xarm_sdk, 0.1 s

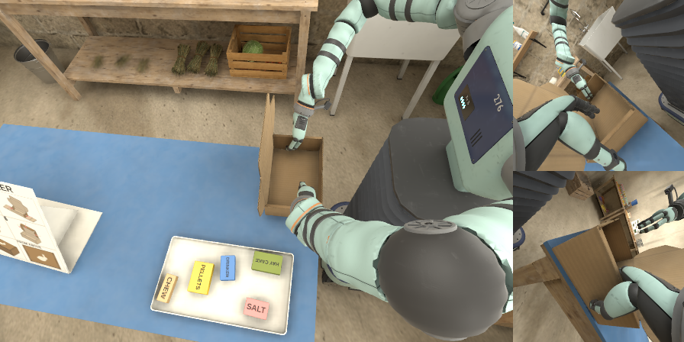R 435 -127 831, 36 0 -93, 2 100 1, 4, tips 11 37 102, 18 53 104, 3 54 105. L 384 141 933, 7 1 -100, -4 100 0, 79, tips 13 7 104, 18 -85 106, 3 -85 105. Base. Camera 421 415 1616, 13 -47 -87, -99 -14 -7
right.set_servo_cartesian([435.3, -126.5, 831.1, 179.5, 21.1, 178.9])
right.set_gripper_position(41)
right.move_thumb(11.2, 36.7, 102.5)
right.move_index(17.5, 52.8, 104.4)
right.move_middle(3.3, 53.6, 104.6)
left.set_servo_cartesian([384.1, 141.0, 932.8, 179.7, 4.3, -177.8])
left.set_gripper_position(836)
left.move_thumb(13.1, 6.8, 104.3)
left.move_index(18.2, -85.1, 105.6)
left.move_middle(3.3, -85.0, 105.3)
base.move(0.0, 0.0, 0.0)

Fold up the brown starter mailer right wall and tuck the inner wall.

right.set_servo_cartesian([440.5, -122.8, 829.0, 179.8, 20.7, 179.0])
right.set_gripper_position(0)
right.move_thumb(14.6, 56.9, 91.9)
right.move_index(16.9, 39.3, 99.3)
right.move_middle(3.9, 45.3, 101.6)
left.set_servo_cartesian([389.5, 145.7, 929.4, 180.0, 3.9, -177.7])
left.set_gripper_position(838)
left.move_thumb(13.1, 7.0, 104.9)
left.move_index(18.0, -85.7, 105.4)
left.move_middle(3.4, -85.2, 105.3)
base.move(35.6, 17.2, 0.0)
